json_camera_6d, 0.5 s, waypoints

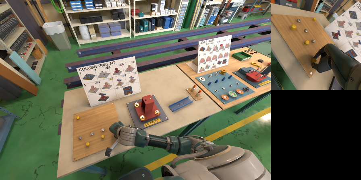R -116 282 646, 0 65 76, -71 -53 46, 5, tips 15 32 124, 17 60 125, 7 44 67, -10 40 60, -21 39 54. Base. Head -20 49. Camera 1558, 0 -65 -76
{"arm": {"position": [-0.116, 0.282, 0.646], "rotation": [-0.705, 0.538, -0.463, -0.710, -0.534, 0.460], "gripper": 0.005, "thumb": [0.015, 0.032, 0.124], "index": [0.017, 0.060, 0.125], "middle": [0.007, 0.044, 0.067], "ring": [-0.010, 0.040, 0.060], "little": [-0.021, 0.039, 0.054]}, "base": [0.000, 0.000, 0.000], "head": [-0.349, 0.859]}

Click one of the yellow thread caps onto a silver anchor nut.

{"arm": {"position": [-0.110, 0.253, 0.625], "rotation": [-0.705, 0.538, -0.463, -0.710, -0.534, 0.460], "gripper": 0.000, "thumb": [0.017, 0.047, 0.119], "index": [0.019, 0.044, 0.119], "middle": [0.007, 0.044, 0.063], "ring": [-0.010, 0.041, 0.057], "little": [-0.021, 0.041, 0.051]}, "base": [0.000, 0.000, -0.001], "head": [-0.349, 0.859]}
